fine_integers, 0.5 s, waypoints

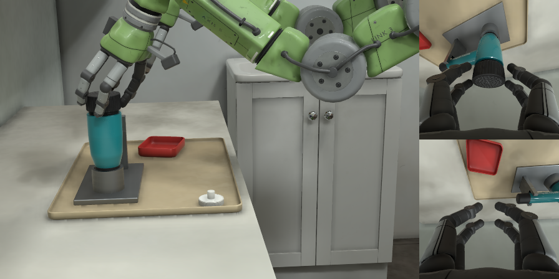R 578 -231 205, 44 -1 -90, 3 100 0, 21, tips 18 -19 146, 18 18 147, -18 18 147, -18 -18 147. L 626 19 177, 45 -20 -87, 41 91 0, 63, tips 18 40 147, 18 -39 146, -18 -40 147, -18 39 147. Base. Camera 492 1083 384, -4 -96 -26, -100 5 -2
57780,-23085,20522,440,26870,-64,2070,1842,-1861,14642,1842,1809,14672,-1842,1809,14672,-1842,-1809,14672,62620,1857,17696,5555,25737,-1443,6298,1822,3961,14684,1842,-3937,14641,-1842,-3950,14673,-1842,3939,14652,0,0,0

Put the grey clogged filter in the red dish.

57793,-23048,20525,442,26871,-76,2095,1842,-1822,14712,1842,1844,14683,-1842,1844,14683,-1842,-1844,14683,62742,2002,17653,14943,22316,-4048,4103,1822,2881,14686,1842,-2919,14642,-1842,-2930,14674,-1842,2921,14653,6,-3,1
